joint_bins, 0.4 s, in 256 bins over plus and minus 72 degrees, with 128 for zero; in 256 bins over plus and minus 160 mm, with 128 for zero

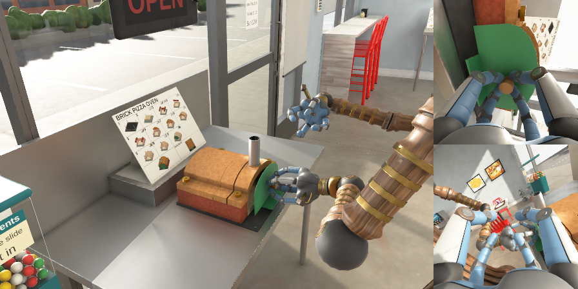R joints 89 30 -88 102 120 -85 86, 540 -171 289, 0 100 0, 26 0 -97, 62, tips 0 -40 179, 41 0 179, 0 41 179, -40 0 179. L joints 46 37 -131 107 -49 -85 -37, 592 -5 90, 97 0 -25, 17 71 68, 22, tips 0 26 178, 18 -1 178, 0 -16 178, -22 -1 178. Torso joints 453. Base. Camera 204 1025 787, 47 -77 -43, -86 -50 -4

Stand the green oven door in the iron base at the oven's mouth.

128 128 128 128 128 128 128 81 128 128 128 128 128 128 128 128 128 128 128 128 128 128 128 128 127 128 128 10 128 128 128 128 128 128 128 128 128 128 128 128 128 128 128 128
